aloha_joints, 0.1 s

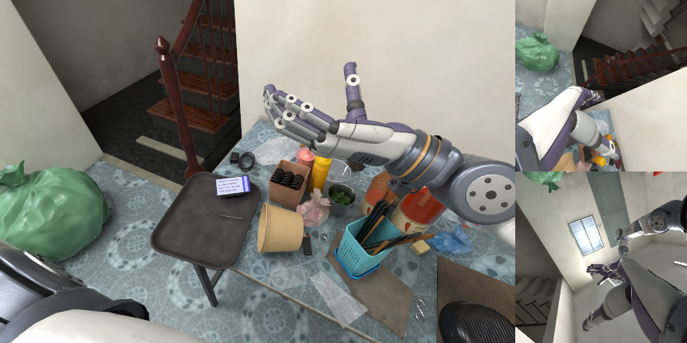R joints 66 33 -64 124 -65 9 28, 434 111 526, 54 70 46, -69 68 -23, 96, tips 15 -12 123, 21 106 124, 4 106 125, -13 107 122, -28 104 102. L joints 5 100 54 120 84 -99 145, 421 413 667, 87 -33 -36, -16 -89 42, 96, tips 15 12 123, 21 -106 124, 4 -106 125, -13 -107 122, -28 -104 102. Torso joints 805. Camera 122 36 687, 62 31 -72, 45 -89 0
[0.085, 1.744, 0.939, 2.088, 1.464, -1.726, 2.533, 1.00, 0.015, 0.012, 0.123, 0.021, -0.106, 0.124, 0.004, -0.106, 0.125, -0.013, -0.107, 0.122, -0.028, -0.104, 0.102, 1.155, 0.582, -1.124, 2.158, -1.132, 0.150, 0.483, 1.00, 0.015, -0.012, 0.123, 0.021, 0.106, 0.124, 0.004, 0.106, 0.125, -0.013, 0.107, 0.122, -0.028, 0.104, 0.102, 0.805]

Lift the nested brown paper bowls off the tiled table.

[0.085, 1.744, 0.939, 2.089, 1.464, -1.726, 2.533, 1.00, 0.015, 0.012, 0.123, 0.021, -0.106, 0.124, 0.004, -0.106, 0.125, -0.013, -0.107, 0.122, -0.028, -0.104, 0.102, 1.114, 0.607, -1.191, 2.197, -0.870, -0.086, 0.757, 1.00, 0.015, -0.012, 0.123, 0.021, 0.106, 0.124, 0.004, 0.106, 0.125, -0.013, 0.107, 0.122, -0.028, 0.104, 0.102, 0.805]
